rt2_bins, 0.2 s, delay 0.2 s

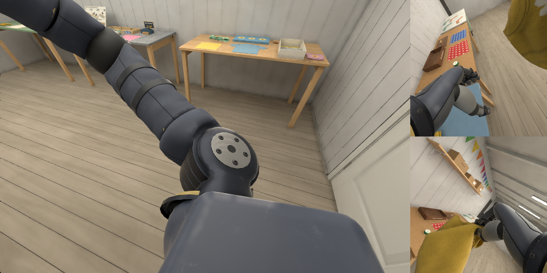R 598 -100 561, 64 29 -71, 64 30 71, 0, tips 14 39 125, 23 53 127, 3 53 128, -13 47 122, -28 49 109. L 579 108 278, -2 -24 -97, -100 4 1, 75, tips 15 -2 125, 21 -92 125, 4 -92 126, -12 -92 122, -27 -90 109. Base. Head -80 45. Camera 64 -81 508, 12 -70 -71, -98 -17 0

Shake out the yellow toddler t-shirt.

0 128 128 128 128 128 128 255 128 128 128 128 128 128 128 128 128 128 128 128 128 128 128 129 129 128 128 128 128 56 128 128 128 128 128 128 128 128 128 128 128 128 128 128 128 128 128 149 128 128
